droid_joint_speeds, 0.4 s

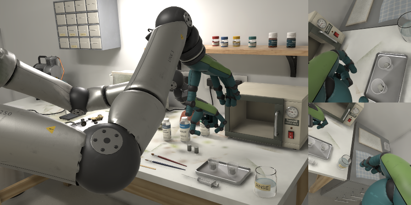R joints 71 16 -52 89 48 -88 29, 620 0 321, 0 0 -100, 90 45 0, 96, tips 15 -12 123, 21 106 124, 4 106 125, -13 107 122, -28 104 102. L joints 49 30 -37 74 33 -69 22, 705 268 136, 1 2 -100, -100 1 -1, 30, tips 16 -16 107, 16 -78 107, 6 -44 74, -10 -40 66, -21 -39 60. Camera 385 -725 548, 14 95 -27, 98 -16 -6

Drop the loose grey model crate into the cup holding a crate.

[0.00, 0.00, 0.00, 0.00, 0.00, 0.00, 0.00, 0.00, 0.000, 0.000, 0.000, 0.000, 0.000, 0.000, 0.000, 0.000, 0.000, 0.000, 0.000, 0.000, 0.000, 0.000, 0.000, -0.01, 0.06, 0.03, 0.18, 0.02, -0.13, 0.05, 0.68, 0.000, 0.000, 0.000, 0.000, 0.000, 0.000, 0.000, 0.000, 0.000, 0.000, 0.000, 0.000, 0.000, 0.000, 0.000]
